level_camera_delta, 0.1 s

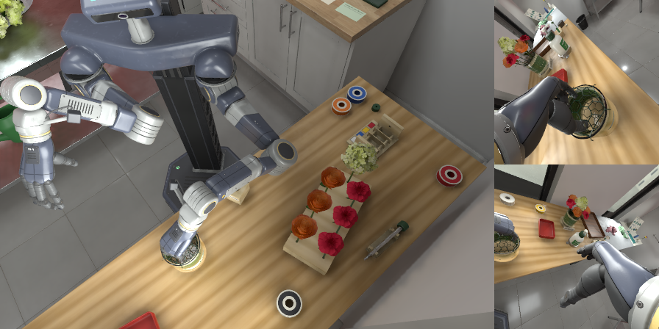R -494 704 339, 0 100 0, -9 0 -100, 96, tips 15 -12 123, 21 106 124, 4 106 125, -13 107 122, -28 104 102. L -258 955 246, -1 100 -1, 77 1 64, 35, tips 15 -12 125, 15 -82 126, 6 -44 70, -10 -41 63, -21 -40 57. Base. Camera 1938, -5 88 47, 100 6 0

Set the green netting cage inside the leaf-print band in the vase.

R500500500500500500500 L500500500500500500499t501500500m500500500r500500500l500500500 B500500500
